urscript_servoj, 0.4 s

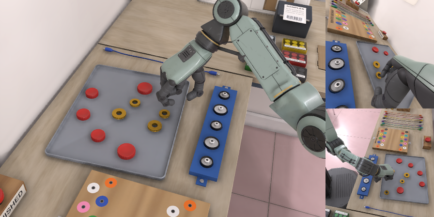R joints 58 16 99 37 -104 -66, 439 -342 35, -1 -1 -100, 93 36 -1, 20, tips 22 29 129, 23 84 131, 8 53 89, -13 49 79. Torso joints 618. Camera 563 356 681, -8 -72 -69, -100 6 5
servoj([1.0098, 0.2875, 1.7266, 0.6464, -1.8141, -1.1576])
rq_move(211)
set_thumb([0.022, 0.029, 0.129])
set_index([0.023, 0.084, 0.131])
set_middle([0.008, 0.053, 0.089])
set_ring([-0.013, 0.049, 0.079])
set_torso([0.618])

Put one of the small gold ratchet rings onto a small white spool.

servoj([0.9255, 0.3428, 1.5957, 0.6552, -1.7891, -1.2484])
rq_move(210)
set_thumb([0.022, 0.028, 0.129])
set_index([0.023, 0.083, 0.130])
set_ring([-0.013, 0.048, 0.079])
